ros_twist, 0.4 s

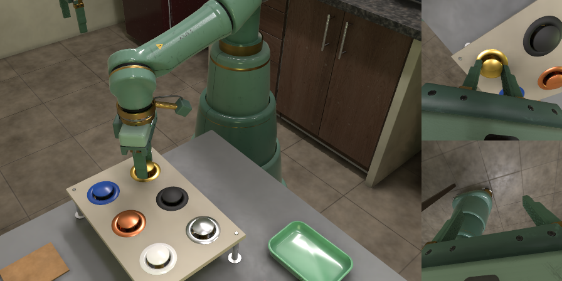R 365 -304 962, 0 0 -100, 0 -100 0, 110. L 468 267 894, 0 1 -100, 65 76 0, 37. Base. Camera 731 845 1481, -46 -61 -64, -81 59 1

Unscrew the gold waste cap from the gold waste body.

right_twist: {linear: {x: 0.000, y: 0.000, z: 0.000}, angular: {x: 0.00, y: 0.00, z: 0.00}}
right_gripper: {position: 0.110}
left_twist: {linear: {x: 0.002, y: 0.000, z: -0.001}, angular: {x: -0.01, y: 0.00, z: -0.14}}
left_gripper: {position: 0.048}
cmd_vel: {linear: {x: 0.000, y: 0.000}, angular: {z: 0.000}}
